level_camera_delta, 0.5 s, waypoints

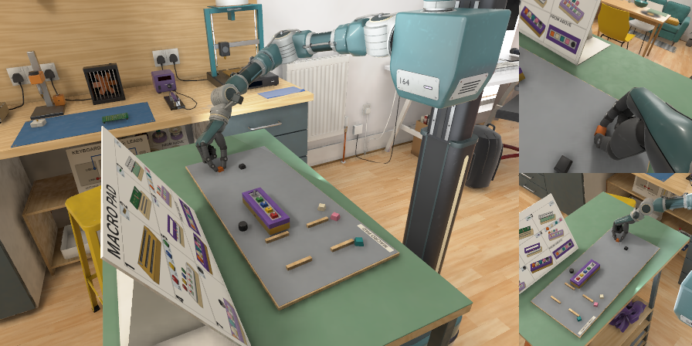R -149 475 906, 26 91 -34, -79 0 -61, 3, tips 16 34 124, 16 60 125, 7 44 70, -10 40 61, -21 39 56. Base. Camera 501, -3 49 87, 100 6 0

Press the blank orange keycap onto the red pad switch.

R503470495500501500497t500505499i500496499m500500497r500501498l500500499 B500500500
